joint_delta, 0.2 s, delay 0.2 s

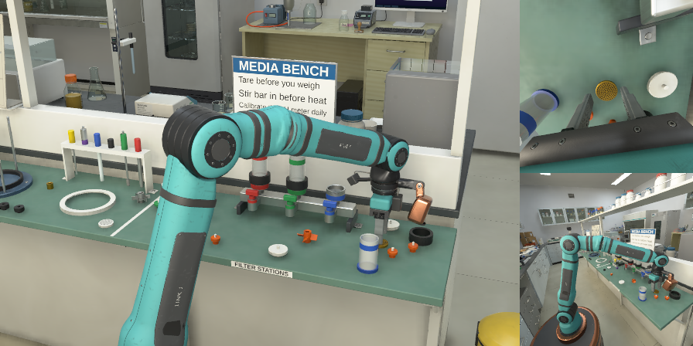R joints 32 13 98 0 69 60, 661 -376 32, 0 1 -100, 100 -3 0, 50. Camera -781 -561 796, 87 31 -38, 33 -94 -1

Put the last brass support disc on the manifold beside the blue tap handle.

R500504512500484500500
